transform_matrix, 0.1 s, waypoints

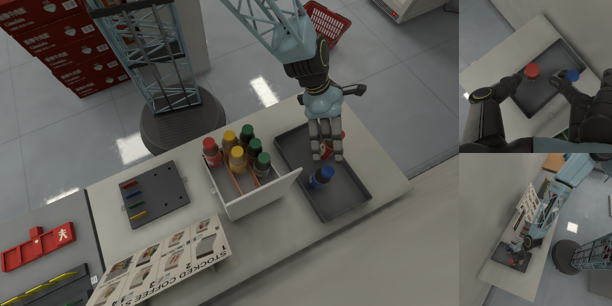R 643 554 252, 29 45 -84, 86 -52 2, 52, tips 0 -39 176, 30 124 157, 0 37 178, -30 125 157. Base. Camera 913 184 902, -38 5 -93, 24 97 -4
matrix: 0.428 0.856 0.291 0.643 0.729 -0.517 0.449 0.554 0.535 0.020 -0.845 0.252; gripper: 0.052; thumb: 0.000 -0.039 0.176; index: 0.030 0.124 0.157; middle: 0.000 0.037 0.178; ring: -0.030 0.125 0.157
base: 0.000 0.000 0.000

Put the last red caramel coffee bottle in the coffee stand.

matrix: 0.467 0.827 0.312 0.654 0.708 -0.561 0.430 0.582 0.531 0.021 -0.847 0.241; index: 0.030 0.124 0.158
